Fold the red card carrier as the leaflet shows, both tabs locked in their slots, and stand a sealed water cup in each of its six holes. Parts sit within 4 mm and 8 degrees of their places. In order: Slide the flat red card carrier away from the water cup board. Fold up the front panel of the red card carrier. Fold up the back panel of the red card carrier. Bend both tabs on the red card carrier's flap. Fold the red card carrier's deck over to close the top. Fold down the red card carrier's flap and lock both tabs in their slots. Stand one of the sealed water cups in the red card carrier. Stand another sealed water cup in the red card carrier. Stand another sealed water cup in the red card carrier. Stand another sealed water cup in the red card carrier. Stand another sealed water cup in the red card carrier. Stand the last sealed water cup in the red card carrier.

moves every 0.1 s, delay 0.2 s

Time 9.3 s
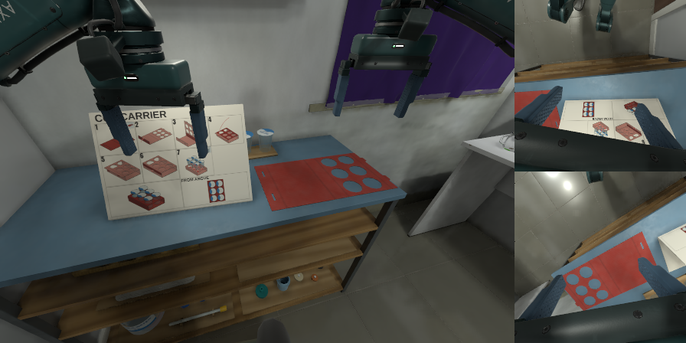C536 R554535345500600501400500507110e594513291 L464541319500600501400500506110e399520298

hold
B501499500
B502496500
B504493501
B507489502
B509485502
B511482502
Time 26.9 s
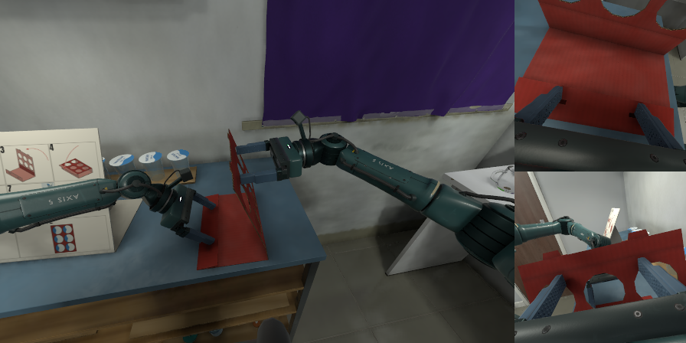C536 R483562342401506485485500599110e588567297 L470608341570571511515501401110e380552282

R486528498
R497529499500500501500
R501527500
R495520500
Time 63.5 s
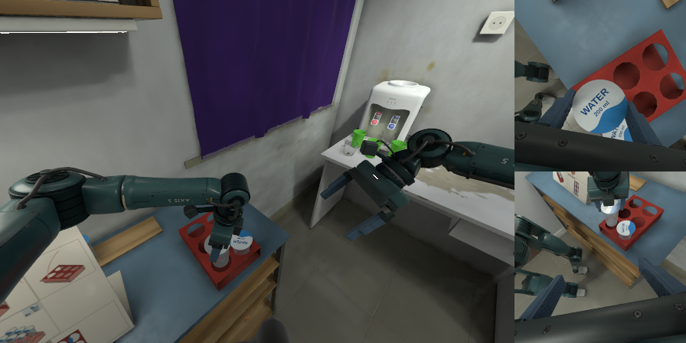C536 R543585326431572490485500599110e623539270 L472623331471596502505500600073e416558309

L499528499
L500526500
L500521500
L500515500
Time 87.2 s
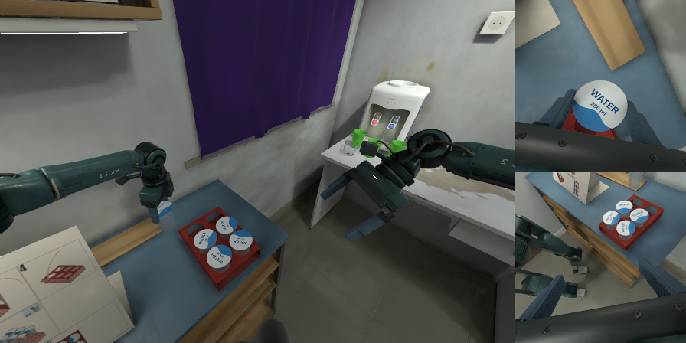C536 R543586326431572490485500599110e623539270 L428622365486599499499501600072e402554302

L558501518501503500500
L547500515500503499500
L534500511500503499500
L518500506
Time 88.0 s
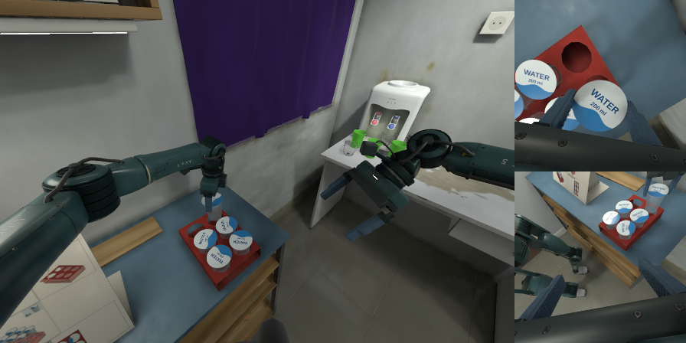C536 R543586326431572490485500599110e623539270 L461623374486599500506500600072e427557312

hold
L500501498
L500504497
L500511498500500501500
L500517499
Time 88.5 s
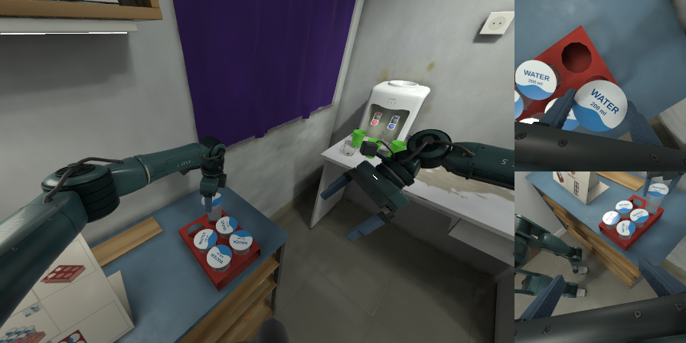C536 R543586326431572490485500599110e623539270 L461624374486599500505500600072e426557312

L501523500
L500525500
L500521500
L500515500
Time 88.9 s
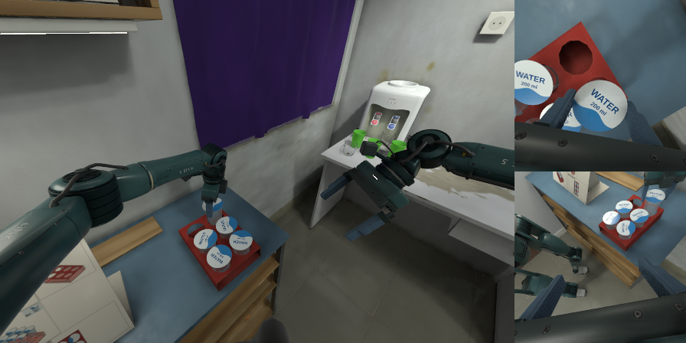C536 R543586326431572490485500599110e623539270 L461632374486599500505501600072e429561312

L500509500
L500505500500500500518
L500502500
L500501500
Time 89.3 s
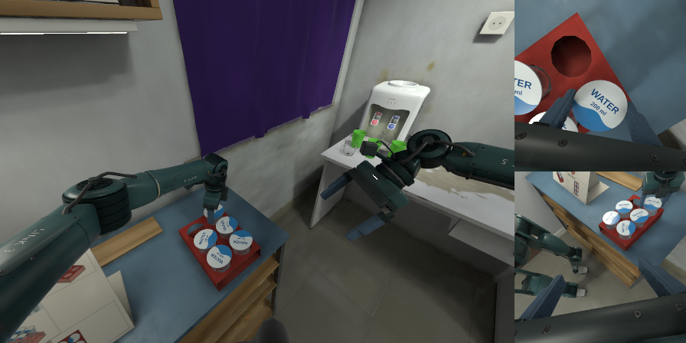C536 R543586326431572490485500599110e623539270 L461638374486599500505501600075e431564311

hold
hold
hold
L499479498
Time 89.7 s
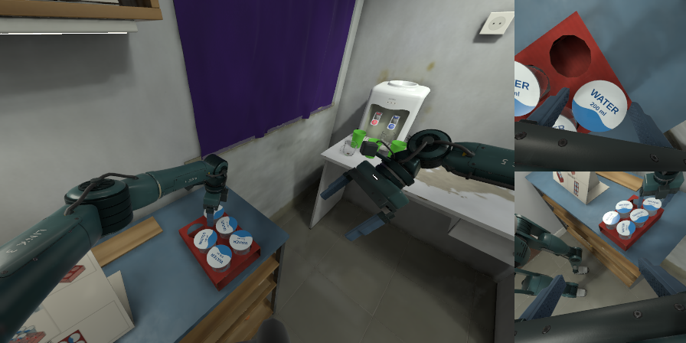C536 R543586326431572490485500599110e623539270 L461639374486599500505501600090e431564311

L493460496
L470464491e457478493
L447483483e444486484
L433495479e439491476
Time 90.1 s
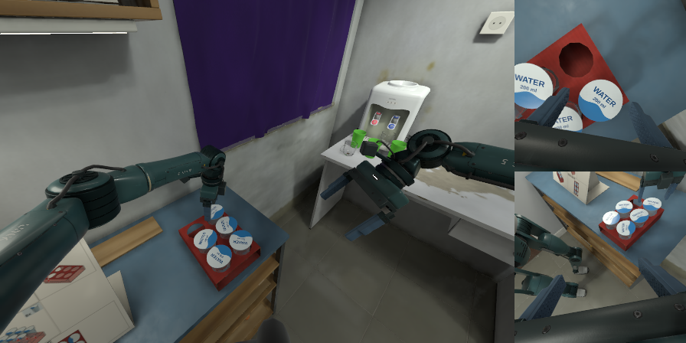C536 R543586326431572490485500599110e623539270 L456627372485599501506500600090e421558311

L432498478499499499500e443493471
L433498478499498499500e450493470
L433498479500497499500
L433498479500496499500
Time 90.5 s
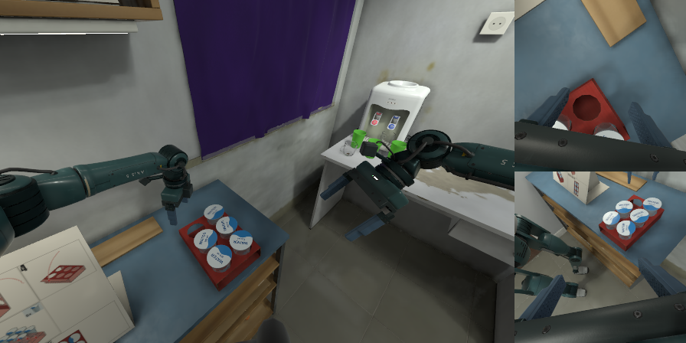C536 R543586326431572490485500599110e623539270 L428625364486599501504500600090e398554300

L432498478499495500500
L433498479500495500500
L433498479500495499500
L434498475500495499500
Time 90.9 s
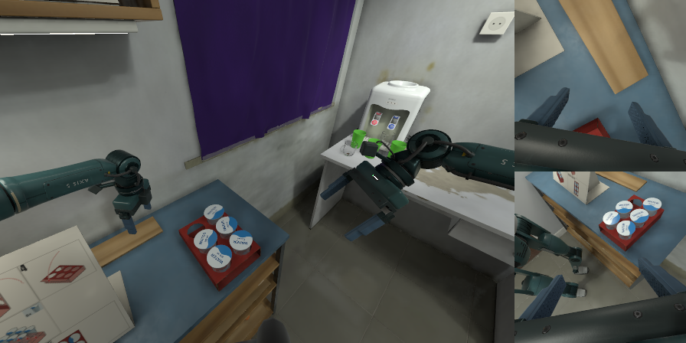C536 R543586326431572490485500599110e623539270 L399625355487599500498500600090e382552285

L436499472500495499500
L439500466500496500500
L442500461500496500500
L445500457500496499500
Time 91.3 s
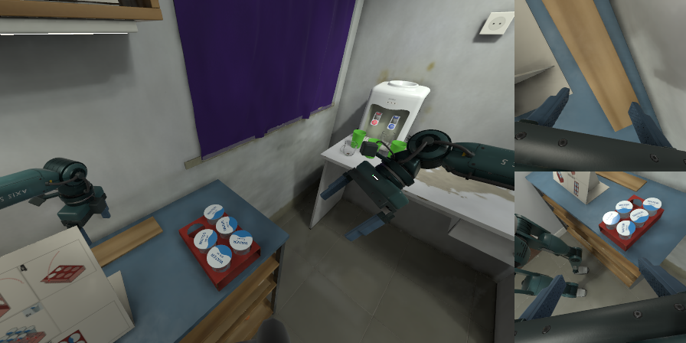C536 R543586326431572490485500599110e623539270 L372624343488599499491500600090e373550271

L447500454500497499500
L448501453500498500500
L448501453
L448501453
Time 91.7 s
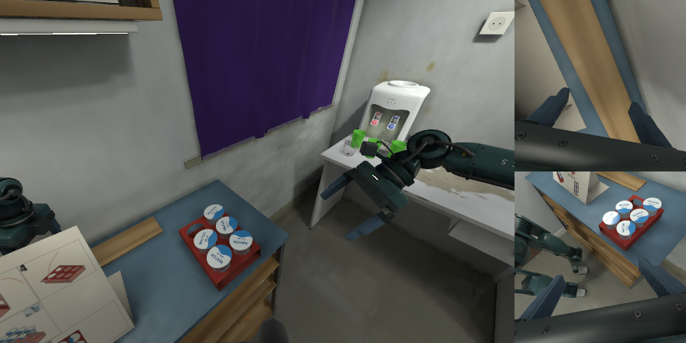C536 R543586326431572490485500599110e623539270 L349624325489599499487499599090e367546254

L448501452
L449501454
L451501457
L459501463
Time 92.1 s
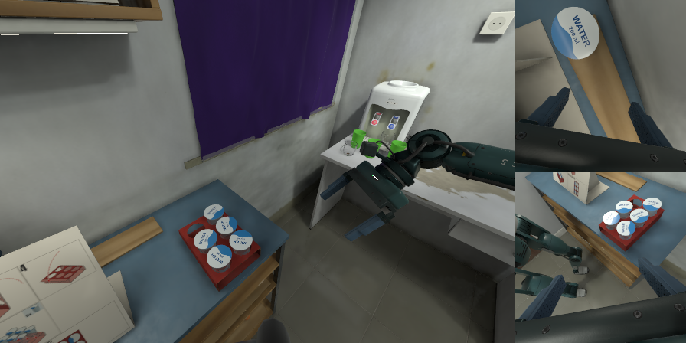C536 R543586326431572490485500599110e623539270 L327625305489599499486499599090e365543243

L468500471
L482500484
L494500495
L500500500
